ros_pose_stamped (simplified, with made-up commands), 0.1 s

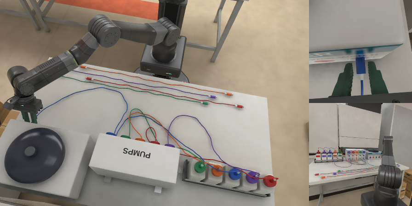R 707 -499 60, 48 1 -88, 1 -100 0, 24. Base. Camera 967 61 972, -46 -4 -89, -20 98 6
pose: {position: {x: 0.7068, y: -0.4988, z: 0.0597}, orientation: {x: -0.969, y: -0.007, z: -0.247, w: 0.004}}
gripper: {position: 0.0240}
base: {forward: 0.0000, left: 0.0000, turn_left: 0.000}

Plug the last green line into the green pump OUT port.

pose: {position: {x: 0.6862, y: -0.4966, z: 0.0810}, orientation: {x: -0.969, y: -0.026, z: -0.246, w: 0.009}}
base: {forward: 0.0001, left: 0.0000, turn_left: 0.000}
